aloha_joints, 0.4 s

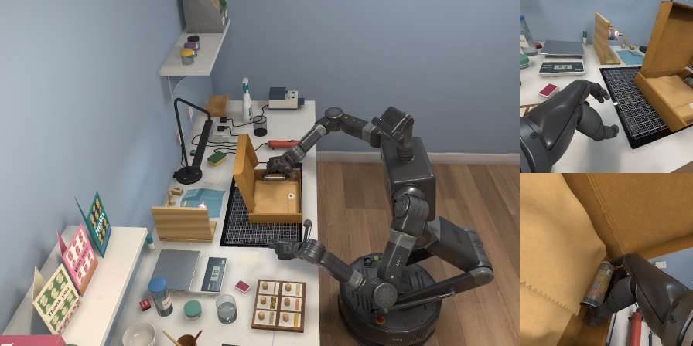R joints 98 45 -96 100 43 -79 51, 605 -269 42, 3 -42 -91, 100 6 0, 76, tips 13 -14 122, 16 109 122, 6 44 70, -10 41 63, -22 40 57. L joints 35 41 -1 107 72 -74 35, 539 242 96, 0 -71 -71, -100 0 0, 57, tips 15 -12 124, 24 -84 126, 6 -85 125, -10 -40 66, -21 -39 59. Torso joints 168. Base. Camera 494 1442 1436, 8 -78 -63, -100 -7 -5
[0.609, 0.722, -0.026, 1.860, 1.265, -1.296, 0.612, 0.60, 0.015, -0.012, 0.124, 0.024, -0.084, 0.126, 0.006, -0.085, 0.125, -0.010, -0.040, 0.066, -0.021, -0.039, 0.059, 1.710, 0.789, -1.671, 1.746, 0.743, -1.372, 0.887, 0.79, 0.013, -0.014, 0.122, 0.016, 0.109, 0.122, 0.006, 0.044, 0.070, -0.010, 0.041, 0.063, -0.022, 0.040, 0.057, 0.168, 0.000, 0.000, 0.000]

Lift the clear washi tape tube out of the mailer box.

[0.586, 0.717, -0.024, 1.861, 1.260, -1.280, 0.598, 0.61, 0.015, -0.010, 0.124, 0.024, -0.084, 0.125, 0.006, -0.084, 0.125, -0.009, -0.040, 0.066, -0.021, -0.039, 0.059, 1.796, 0.807, -1.606, 1.786, 0.837, -1.462, 0.813, 0.62, 0.012, -0.001, 0.125, 0.016, 0.100, 0.126, 0.006, 0.044, 0.070, -0.010, 0.041, 0.063, -0.021, 0.040, 0.056, 0.168, 0.000, 0.000, 0.000]
